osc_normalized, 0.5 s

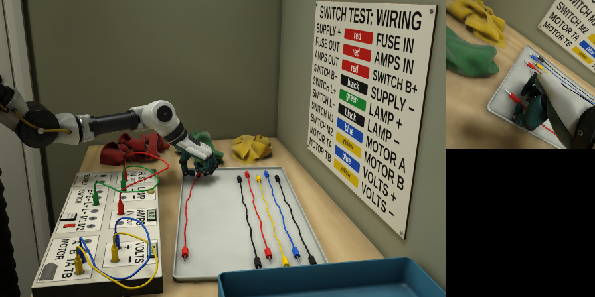R 653 -228 7, 4 7 -100, 88 -48 0, 10, tips 18 29 106, 18 65 107, 6 43 74, -10 40 66, -21 39 60. Base. Camera 45 -1314 503, 51 80 -31, 84 -54 0

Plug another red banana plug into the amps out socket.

[-0.020, -0.001, -0.025, 0.003, 0.000, -0.420, 0.79, 0.000, 0.000, 0.000, 0.000, 0.000, 0.000, 0.000, 0.000, 0.000, 0.000, 0.000, 0.000, 0.000, 0.000, 0.000, 0.000, 0.000, 0.000]
